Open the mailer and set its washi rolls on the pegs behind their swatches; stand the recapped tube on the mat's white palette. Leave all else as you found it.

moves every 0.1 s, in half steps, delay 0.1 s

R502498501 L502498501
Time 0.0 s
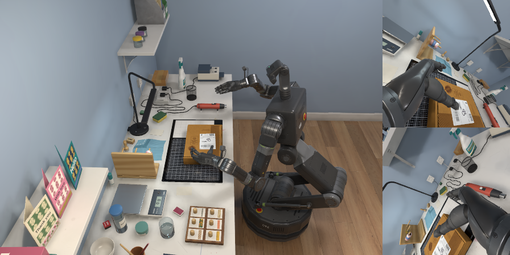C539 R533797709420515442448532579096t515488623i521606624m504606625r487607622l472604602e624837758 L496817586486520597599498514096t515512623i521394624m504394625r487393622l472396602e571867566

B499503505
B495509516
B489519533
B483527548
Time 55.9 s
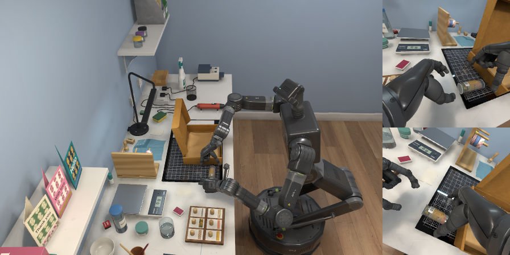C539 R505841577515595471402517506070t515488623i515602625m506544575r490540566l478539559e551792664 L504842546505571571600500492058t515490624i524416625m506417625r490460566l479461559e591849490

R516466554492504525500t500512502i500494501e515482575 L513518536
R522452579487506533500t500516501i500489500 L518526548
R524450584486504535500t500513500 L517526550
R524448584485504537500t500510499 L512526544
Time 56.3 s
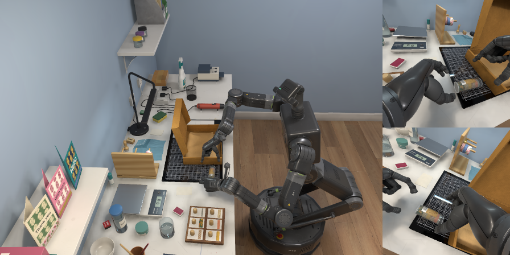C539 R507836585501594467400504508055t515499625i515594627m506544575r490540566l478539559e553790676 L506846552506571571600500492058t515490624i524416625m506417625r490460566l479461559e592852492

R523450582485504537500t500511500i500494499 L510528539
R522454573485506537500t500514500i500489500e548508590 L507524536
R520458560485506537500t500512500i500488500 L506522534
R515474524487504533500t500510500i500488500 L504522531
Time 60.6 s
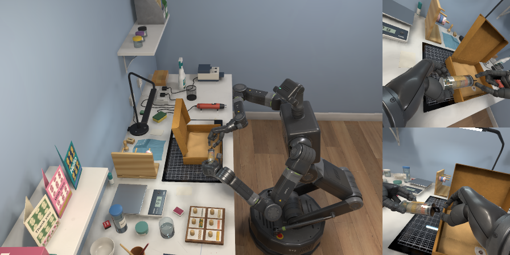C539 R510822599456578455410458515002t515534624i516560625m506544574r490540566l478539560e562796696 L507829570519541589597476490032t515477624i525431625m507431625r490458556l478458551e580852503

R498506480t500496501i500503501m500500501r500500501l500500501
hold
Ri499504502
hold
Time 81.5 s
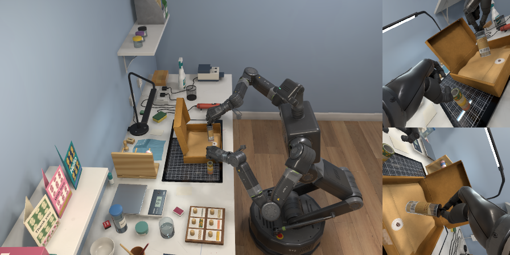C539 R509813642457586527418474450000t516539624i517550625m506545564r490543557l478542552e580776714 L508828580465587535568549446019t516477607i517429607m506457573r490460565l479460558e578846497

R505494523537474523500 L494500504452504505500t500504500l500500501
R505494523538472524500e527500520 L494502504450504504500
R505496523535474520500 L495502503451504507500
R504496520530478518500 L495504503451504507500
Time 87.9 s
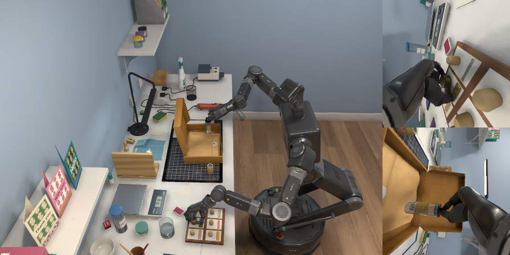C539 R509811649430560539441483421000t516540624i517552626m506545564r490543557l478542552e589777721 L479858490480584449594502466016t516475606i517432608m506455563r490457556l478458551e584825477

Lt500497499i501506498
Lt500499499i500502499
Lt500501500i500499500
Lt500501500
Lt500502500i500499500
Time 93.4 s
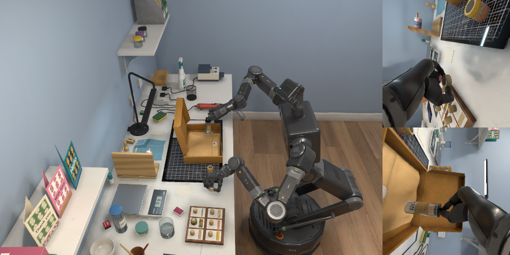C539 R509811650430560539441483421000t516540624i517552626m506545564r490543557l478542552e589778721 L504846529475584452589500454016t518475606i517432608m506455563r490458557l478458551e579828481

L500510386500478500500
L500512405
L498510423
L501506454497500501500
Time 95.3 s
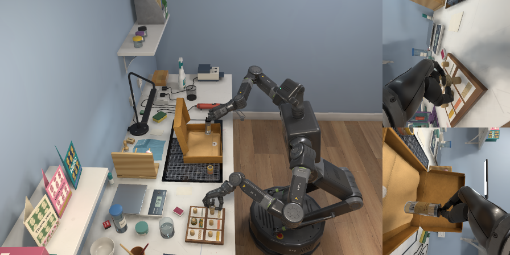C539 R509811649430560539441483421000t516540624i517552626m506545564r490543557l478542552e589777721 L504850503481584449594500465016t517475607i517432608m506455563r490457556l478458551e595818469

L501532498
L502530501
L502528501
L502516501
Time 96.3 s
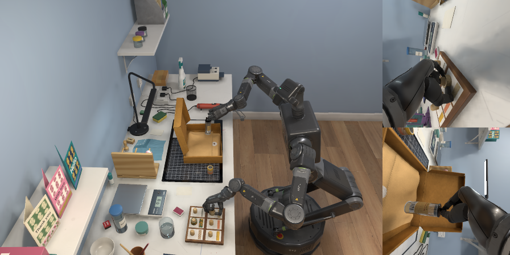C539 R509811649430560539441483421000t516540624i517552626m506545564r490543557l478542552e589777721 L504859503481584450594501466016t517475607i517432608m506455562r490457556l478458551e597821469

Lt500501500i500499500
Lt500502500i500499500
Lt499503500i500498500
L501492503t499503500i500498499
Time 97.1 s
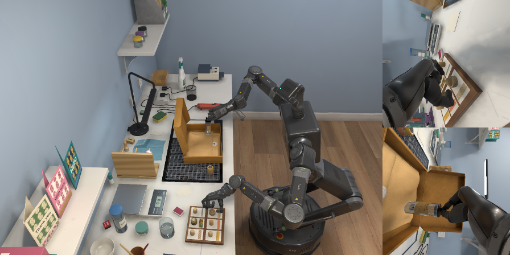C539 R509811649430560539441483421000t516540624i517552626m506545564r490543557l478542552e589777721 L504851505480584450594501465029t516484607i516423607m506456567r490459560l479461554e596820469

L505476637498534499500m500501505r500500502e437536542
L504482643498536499500m500501504r500500502l501500502
L505486641500536500500r500500502
L504486643500536500500r500500502l501500502
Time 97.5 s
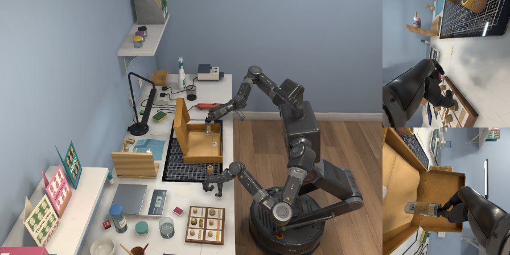C539 R508811649430560539441483421000t516540624i517552626m506545564r490543557l478542552e589778721 L504847530470584455583500444030t516484607i516422607m506457573r490459563l478461557e585825476

L506488644500536500500r500500502l500500502
L504488643498536499500
L503494634500530500500
L503500621500522500500
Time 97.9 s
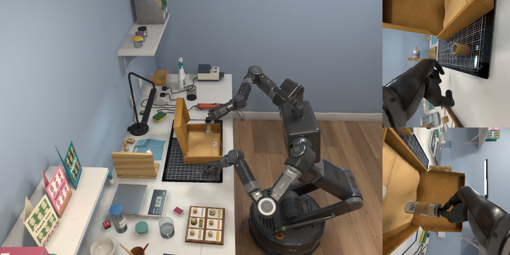C539 R509811650430560539441483421000t516540624i517552626m506545564r490543557l478542552e589778721 L504845559460584463567499426030t516484607i516422607m506457574r490459566l478461559e571831491

L504508601500512500500
L504512582
L502508549
L502502518
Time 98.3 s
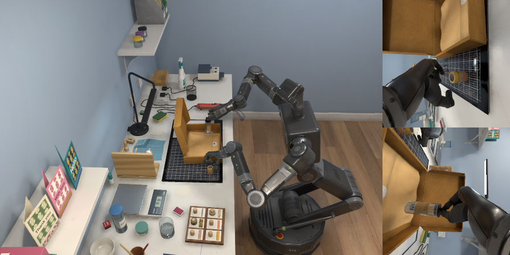C539 R509811650430560539441483421000t516540624i517552626m506545564r490543557l478542552e589778721 L505847578458584466562499421030t516484607i516422607m506457574r490459566l478461559e562835506

hold
hold
hold
hold
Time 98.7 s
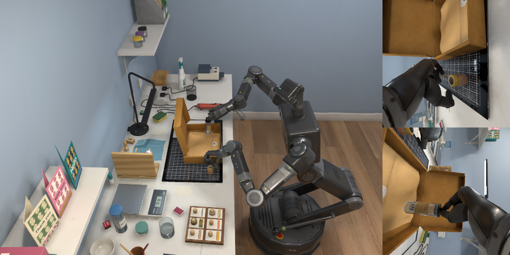C539 R509811650430560539441483421000t516540624i517552626m506545564r490543557l478542552e589778721 L505847579457584466562499421030t516484607i516422607m506457574r490459566l478461559e561836508

L501500498
L501500496
hold
L501496498
hold
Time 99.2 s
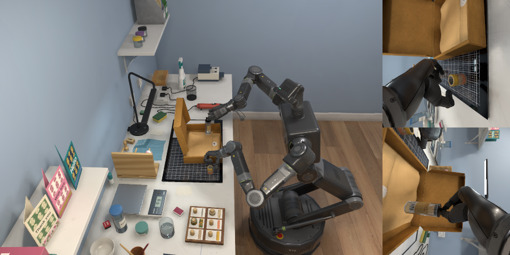C539 R509811650430560539441483421000t516540624i517552626m506545564r490543557l478542552e589778721 L505847579457584466562499421030t516484607i516422607m506457574r490459566l478461559e561836507

hold
L502514501t501495499i501505500
L500528500
L500532500
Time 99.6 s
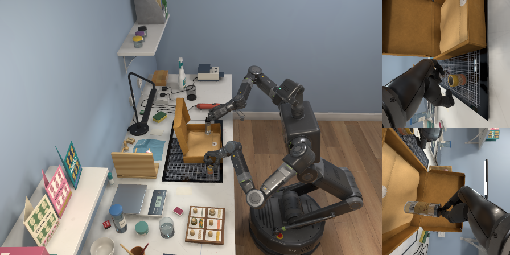C539 R509811650430560539441483421000t516540624i517552626m506545564r490543557l478542552e589778721 L504849579457584466562499421026t516482606i517425607m506457574r490459566l478461559e561836508

L501520498t500497500i500505500
L503510499i500505500
Lt500498500i500505500
Lt500498500i500505500
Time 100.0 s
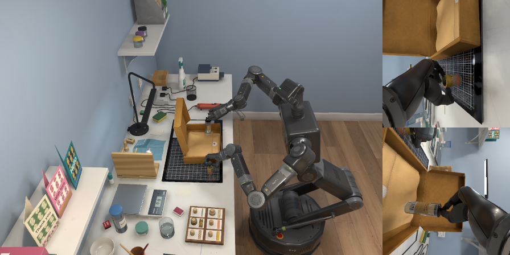C539 R509811650430560539441483421000t516540624i517552626m506545564r490543557l478542552e589778721 L504853579457584466562499421019t516478606i517431607m506457574r490459566l478461559e563838507

Li500500501
Li500501500
Lt501496499i501503498m500500498r500500498l501500498
Lt501495498i501506497m500500497r500500497
L501494496m500500497l501499497
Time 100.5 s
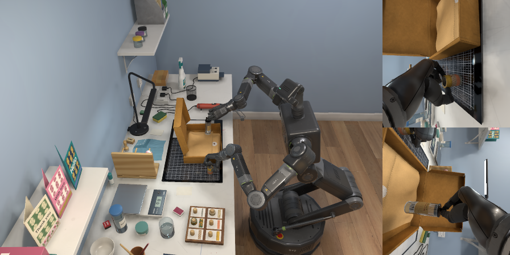C539 R509811650430560539441483421000t516540624i517552626m506545564r490543557l478542552e589778721 L504853579457584466562499421017t517476606i517432608m506457573r490459565l479461559e563838507

L501474485500498500500t500495499i501507498m500500497r500500497e496482488
L500454464500494500500m500500497r500500497l501500498
L497460421502486501500m500500497l500500498
L495482382500480500500m500500497r500500497l500500498
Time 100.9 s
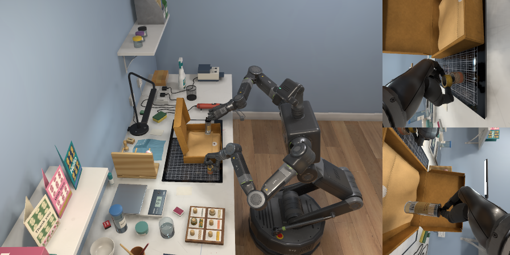C539 R509811650430560539441482421000t516540624i517552626m506545564r490543557l478542552e589777721 L504849576458584465563499422016t517475606i517433607m507457569r490459562l479460556e563835505

L494496356500476500500
L493498352500474500500t500497499i501505499m500500497r500499497l500499498
L493500352500474500500t500499499i501503499m500499498
L494498356500474500500m500499499r500499499
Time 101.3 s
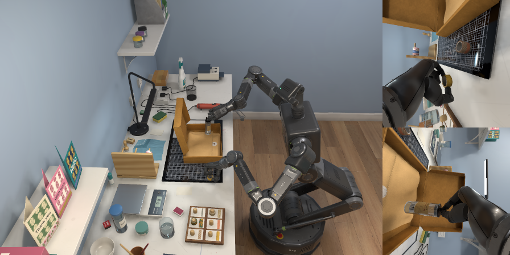C539 R509811649430560539441483421000t516540624i517552626m506545564r490543557l478542552e589778721 L503847550464584460574500433016t517475607i517433608m507457566r490459559l479460553e573831489

L493498352499474502500i500504499m500500501r500499501l500500501
L492498354500474500500e569448434
L493498352498474499500
L492496354498474499500
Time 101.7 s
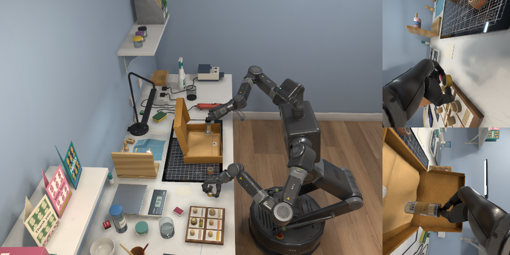C539 R509811649430560539441483421000t516540624i517552626m506545564r490543557l478542552e589777721 L501847521471584454584500447016t517475606i517432608m507456566r490458559l478459553e587823474

L494500361499476502500m500500501
L494500363499478502500
L495502372500484500500t500498499i501505498
L496504387500490500500m500500499
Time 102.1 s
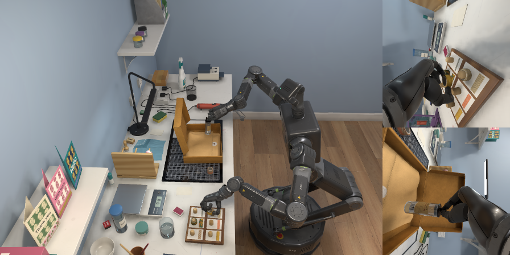C539 R509811649430560539441483421000t516540624i517552626m506545564r490543557l478542552e589777721 L500847493479584450592500462016t517475606i517432608m507456566r490458559l478459554e598813466

L497508404
L498508423t500497499i501506498m500499498r500500499l500499499
L499504453r500500498
Lr500499498l500499498
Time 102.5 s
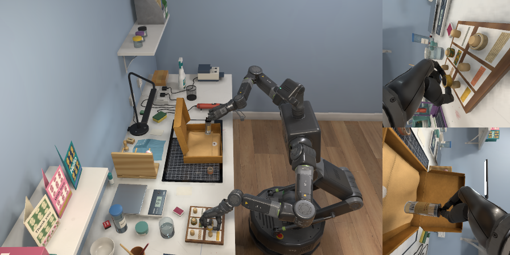C539 R509811649430560539441483421000t516540624i517552626m506545564r490543557l478542552e589777721 L499849472481584449594500466016t517475606i517432608m507456565r490458559l478459553e604807463

Lt499499499i500504499r500500499l501500499
Lm500500501r500500501l501501501
hold
L502496501m500501502r500500502
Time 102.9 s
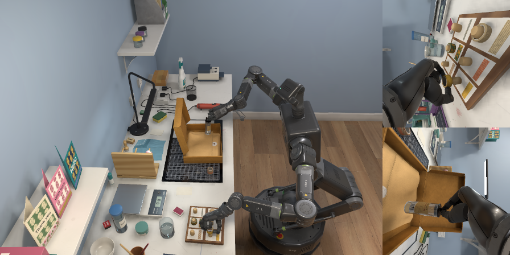C539 R509811649430560539441483421000t516540624i517552626m506545564r490543557l478542552e589777721 L499849470481584449594500466017t517476606i517432608m507455565r490458557l479459552e605806463

hold
L504502501
L506514502
L506524502
L504526501
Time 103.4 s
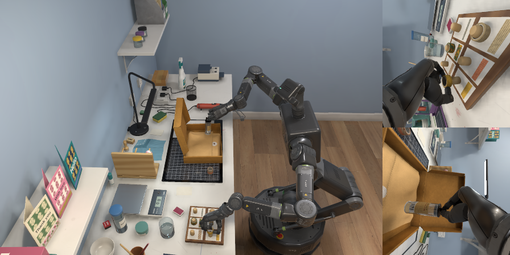C539 R509811649430560539441483421000t516540624i517552626m506545564r490543557l478542552e589777721 L499851470481584449594500466016t516476606i517432608m507456567r490458559l479459553e605806463

L502526501
L501526503
L501522503
hold
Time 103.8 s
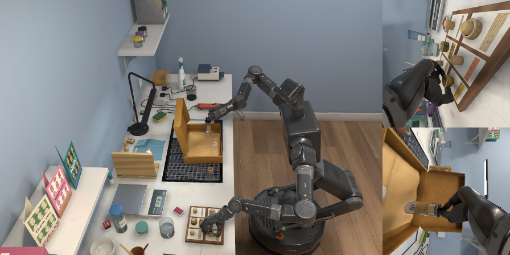C539 R509811649430560539441483421000t516540624i517552626m506545564r490543557l478542552e589777721 L499856470481584449594500466016t516476606i517432608m507456567r490458559l479459553e605807463

hold
Li501504498l500500501
Lt500498499i501505498
Lt500497499m500499499r499500499l500500499
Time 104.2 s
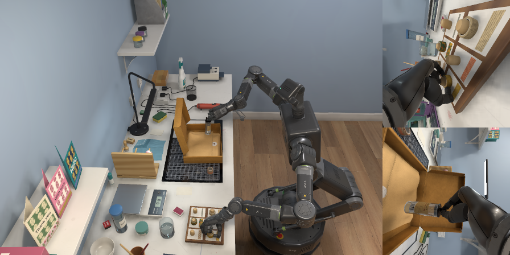C539 R509811649430560539441483421000t516540624i517552626m506545564r490543557l478542552e589777721 L499858470481584449594500466016t516476606i517432608m507456567r490458559l479459553e605808463

Lm500499498r499500498l500499498
L501496503
Lt500499499i500504498
Lm500500501l501501501
Lr500500501
L503496503i501504499m500501502
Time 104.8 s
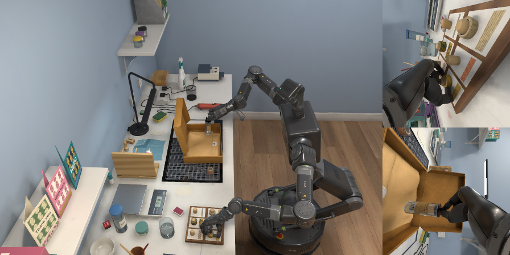C539 R509811649430560539441483421000t516540624i517552626m506545564r490543557l478542552e589777721 L499858470481584449594500466017t516476606i517432607m506455565r490458558l478459553e605808463

hold
Li500503499
L501496503t500499500i500501499m500499499
Lt500501500i500500499
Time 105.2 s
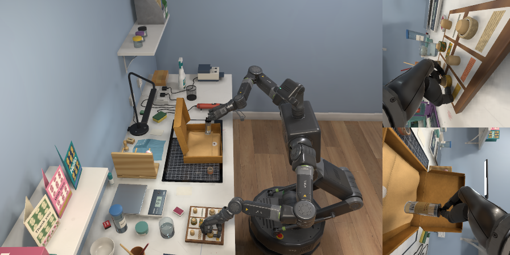C539 R509811649430560539441483421000t516540624i517552626m506545564r490543557l478542552e589777721 L499858470481584449594500466016t516476606i517432608m507456567r490458559l479460553e605808463

Lt500502500i500499500
Lt500503500i500499500
Lt500503500i500498500
L503490503t499505500i499494500m500501501r500500501l500500501
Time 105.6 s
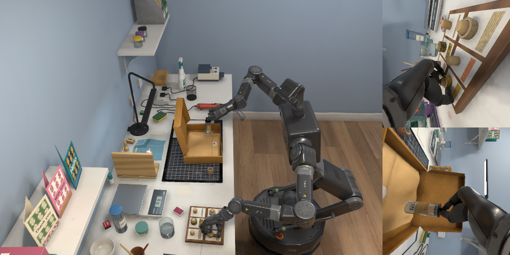C539 R509811649430560539441483421000t516540624i517552626m506545564r490543557l478542552e589777721 L499858470481584449594500466020t516478607i517430608m506455566r490458559l479460553e605808463

L502462507500502500500t499505500i499492500m500501505r500502503l500501503
L502436518500504500500m500500506r500501505l500501504
L505440565500512500500t500502500m500500506r500501505l500501504
L510468613500518500500r500500504l501501502
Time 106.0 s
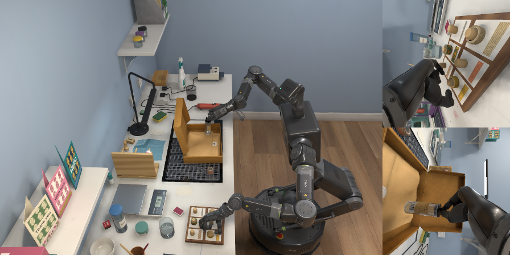C539 R509811649430560539441483421000t516540624i517552626m506545564r490543557l478542552e589777721 L499850473480584449593500464029t515483607i516423608m506456571r490459563l478461557e605806463

L510488647500524500500m500501502l501500502
L509494649500526500500
L511496654500528500500m500500501e451550528
L512496652500526500500e442550535
